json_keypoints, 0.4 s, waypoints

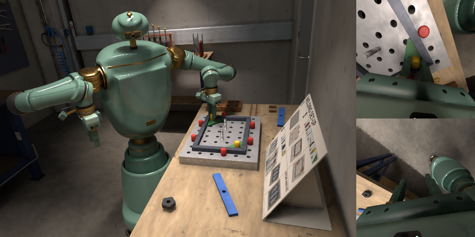R 366 -359 172, 1 0 -100, -100 1 -1, 50. L 376 240 81, 0 0 -100, -99 11 0, 23. Base. Camera 1358 -591 674, -77 49 -42, 57 81 -10
{"right": {"points": [364.6, -359.2, 291.7, 400.6, -359.4, 172.0, 330.8, -358.7, 171.4]}, "left": {"points": [375.4, 240.9, 200.8, 354.5, 242.7, 80.8, 397.2, 238.1, 80.9]}, "base": [0.0, 0.0, 0.000]}

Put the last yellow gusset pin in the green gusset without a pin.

{"right": {"points": [364.3, -359.0, 292.0, 400.2, -359.3, 172.3, 330.5, -358.6, 171.7]}, "left": {"points": [375.2, 240.8, 194.2, 358.6, 242.8, 74.2, 392.4, 239.1, 74.2]}, "base": [-0.1, 0.0, 0.000]}
